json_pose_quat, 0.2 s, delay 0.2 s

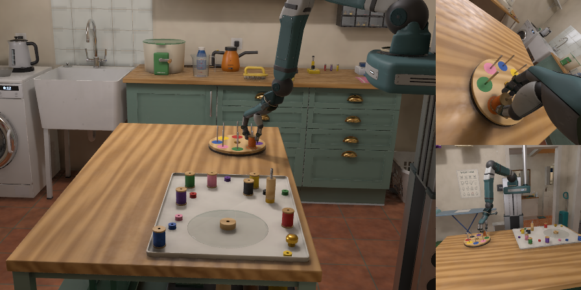R 496 -296 927, 0 0 -100, 81 -58 0, 28, tips 16 24 125, 24 66 126, 6 67 126. Base. Camera 399 1516 1469, 12 -94 -31, -99 -13 2
{"arm": {"position": [0.496, -0.296, 0.927], "rotation": [0.001, 0.890, 0.457, 0.000], "gripper": 0.028, "thumb": [0.016, 0.024, 0.125], "index": [0.024, 0.066, 0.126], "middle": [0.006, 0.067, 0.126]}, "base": [0.000, 0.000, 0.000]}

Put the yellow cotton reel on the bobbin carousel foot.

{"arm": {"rotation": [0.000, 0.889, 0.458, 0.001], "gripper": 0.037, "thumb": [0.016, 0.021, 0.125], "index": [0.024, 0.073, 0.126], "middle": [0.007, 0.073, 0.126]}}
